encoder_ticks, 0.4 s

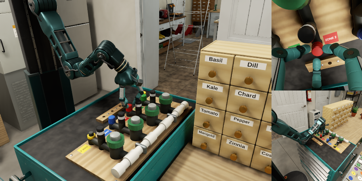R joints -10 29 96 29 -93 142, 548 138 61, 3 2 -100, -53 -84 -3, 29, tips 0 -23 151, 19 11 152, -19 11 151. Torso joints 791. Base. Camera 1226 -330 504, -73 54 -42, 61 79 -4
1935,2374,3139,2379,992,3662,29,0,-23,151,19,11,152,-19,11,151,791,0,0,2048

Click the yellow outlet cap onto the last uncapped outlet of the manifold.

1845,2378,3234,2338,923,3761,42,0,-28,152,26,16,152,-25,15,152,791,0,0,2048
